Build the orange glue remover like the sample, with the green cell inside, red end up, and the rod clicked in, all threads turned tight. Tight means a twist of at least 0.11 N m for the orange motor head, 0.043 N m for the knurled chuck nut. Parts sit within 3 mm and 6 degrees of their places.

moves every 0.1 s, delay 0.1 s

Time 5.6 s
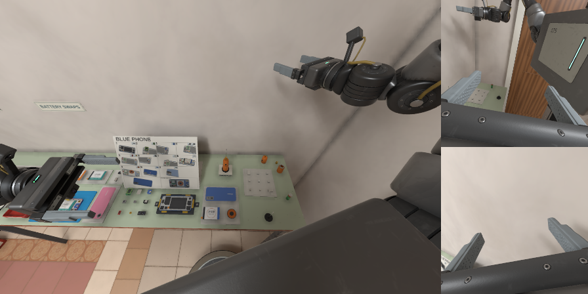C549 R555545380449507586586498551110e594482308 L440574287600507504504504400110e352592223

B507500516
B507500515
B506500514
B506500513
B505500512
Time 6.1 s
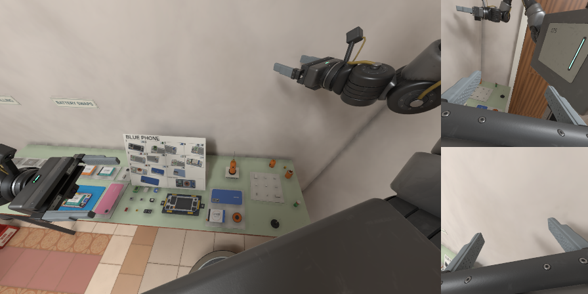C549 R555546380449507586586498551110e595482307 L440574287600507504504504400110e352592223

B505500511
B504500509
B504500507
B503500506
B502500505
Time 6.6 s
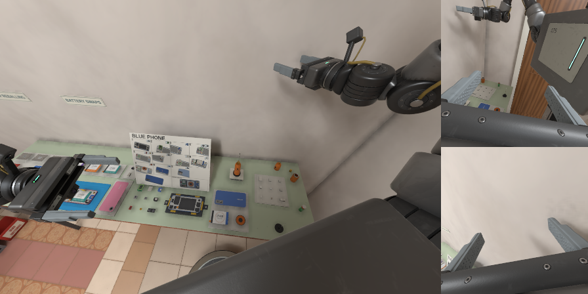C549 R555545380449507586586498551110e594482308 L440574287600507504504504400110e352592223

hold
hold
B500500501
B501500502
B502500504
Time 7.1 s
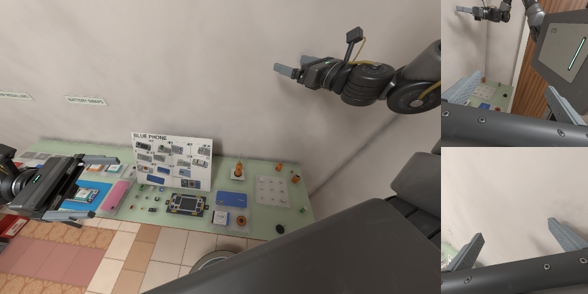C549 R555545380449507586586498551110e594482308 L440574287600507504504504400110e352592223

B503500506
B503500507
B504500508
B504500508
B504500508
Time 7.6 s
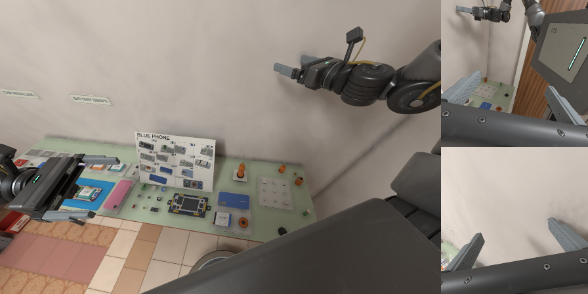C549 R555545380449507586586498551110e594482308 L440574287600507504504504400110e352592223

B503500508
B503500507
B503500506
B502500505
B501500504
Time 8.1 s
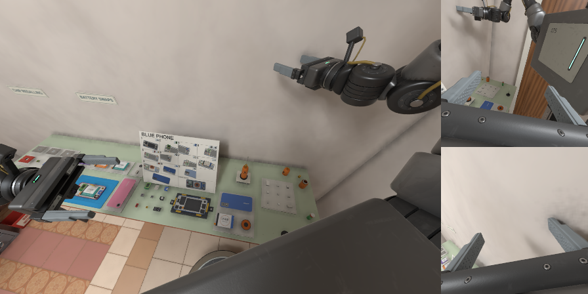C549 R555545380449507586586498551110e595482308 L440574287600507504504504400110e352592223

hold
hold
hold
R500500501500500500500
hold
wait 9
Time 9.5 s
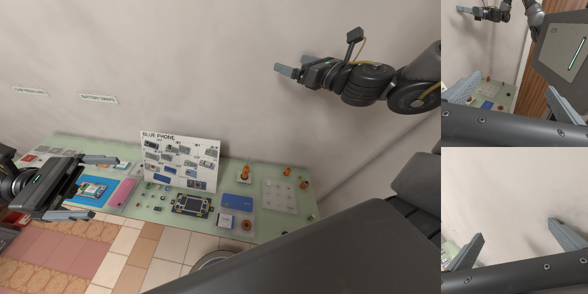C549 R556545380449507586586498551110e594482308 L440574287600507504504504400110e352592223

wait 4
B500500499
B500500492
B500500481
R502500500 B500500467
R503501499 B500500455
B500500444
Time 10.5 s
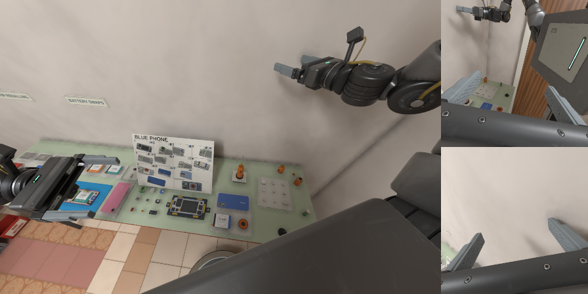C549 R556545380449507586586497551110e595482308 L440574287600507504504504400110e352592223

R502500499 L502500501 B500500436
B500500430
R501499500 B500500425
L501499499 B500500424
R501500499 B500500425
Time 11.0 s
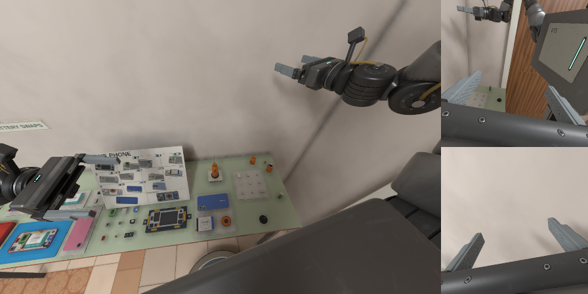C549 R556545380449507586586498551110e595482308 L440574287600507504504504400110e352592223

R501500499500501500500 B500500428
B500500433
B500500441
R498500500 B500500450
R498500500 B500500461
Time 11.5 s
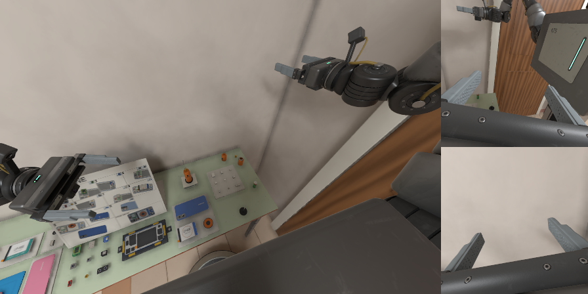C549 R556546380450507586586498550110e594482308 L440574287600507504504504400110e351592223

B500500474
R498499500 L498500499 B500500486
R497499500500499500500
hold
hold
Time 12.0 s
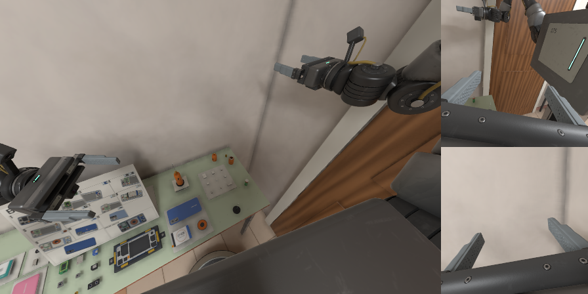C549 R556545380449507586586498551110e594482308 L440574287600507504504504400110e352592223

hold
hold
R504507504498502495500 L500502501499500501500
R507516507495504489500 L498506502498499502500
R509524511494505483500 L495513505496497505500
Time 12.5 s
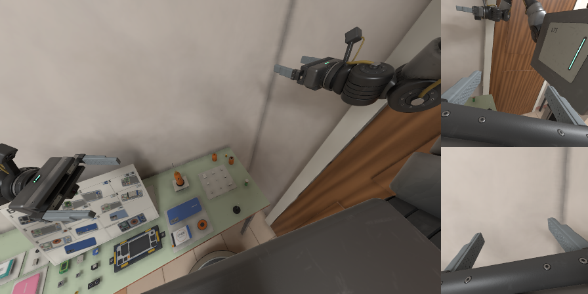C549 R556547381451511587587494550110e592481308 L439575287600508504504503400110e351592223

R510529514493506478500 L492520508493496508500
R512534517493506474500 L490525511490494510500
R513537518494504471500e430510523 L490530513489492512500
R513541519495502467500e427521528 L490531515488491514500
R511544520497499464482e429530528 L490529516488490514460
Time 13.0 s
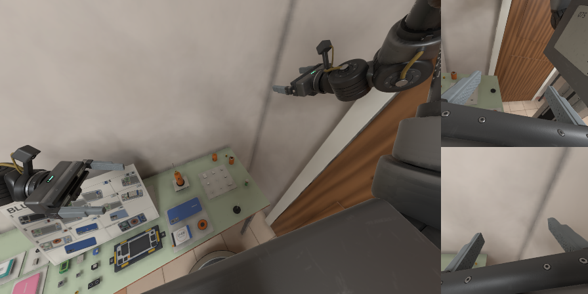C549 R563565389471539587580460545110e565480316 L435587292596526512515489402110e350589224

R508547522498495461500e426545530 L489528517489490515500
R505548522498492459500 L490526517490489515500
R502548521499488459500 L491521517490489515500
R499547520500484459500 L492519517490489515500
R498545519501482460500 L494515518492489515500e501484525
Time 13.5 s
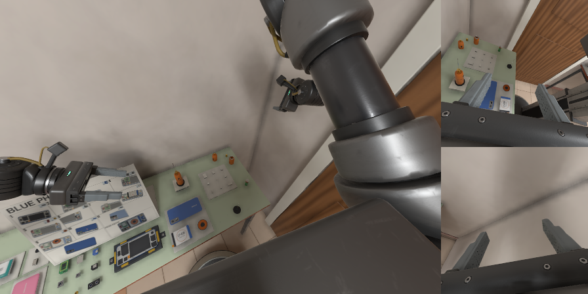C549 R566592402494554584518418554092e526509331 L430602302580556522541476412070e351584234

R495545519502480461500e469553511 L495511518492490516500e499475526
R492542518503478463500e478548509 L494508517492490516500e500472529
R490540517504477464500e480550506 L494508518493489516500e503472531
R489538516505477465500e481553503 L494509517493487515500e504471527
R487538515505476465500e482554500 L494510516494485514500e505471526
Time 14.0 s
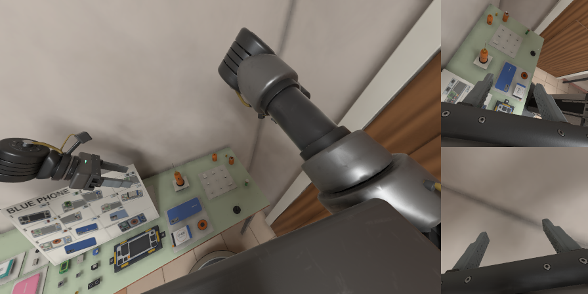C549 R562612411497552585449426543092e515532335 L427607311558577526562479424070e351573246

R487536514507476466500e485553497 L494512515495483513500e506475525
R486535514508476466500e489552496 L494515514495480512500e509477525
R484533514510477467500e493548495 L495517513496478511500e510478523
R485531513511478467500e498545495 L494518513498477509500e512480523
R485531512512478467500e503543496 L494520512500475508500e512483522
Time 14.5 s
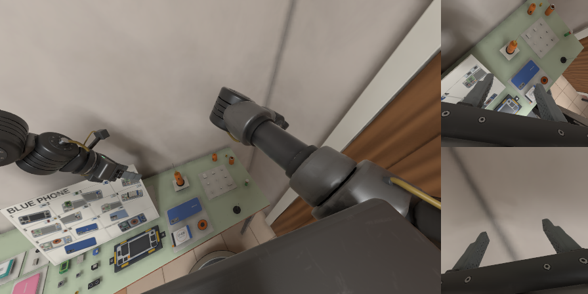C549 R553631419488544589404471501092e508560334 L423615319529590533588489453070e355560259

R484531512513478466500e507543496 L494521510502473506500e514485523
R485530510514480466500e510542496 L494522509504473505500e516487523
R487528508514482468500 L494520508504475504500e518488525
R493517505509489480500 L497512505503484502500e513493517
R499505501504496493500 L499504502e505497507
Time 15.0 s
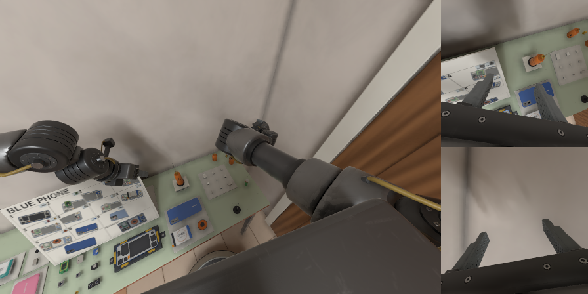C549 R545647424477533591413534465092e512585330 L420626324501589545600499499070e363552273

R501498500
hold
hold
hold
R502501501 L502500501
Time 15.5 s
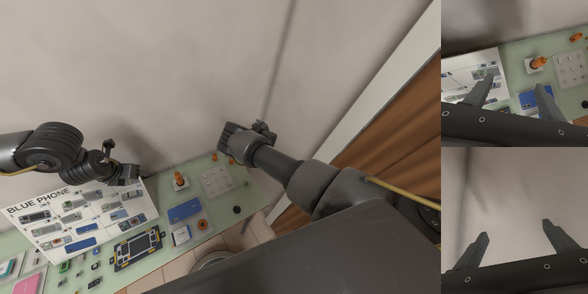C549 R545647425477532592413535466092e513585331 L420626324501589545600499500070e364551273

R502500500
hold
R501499500
hold
hold
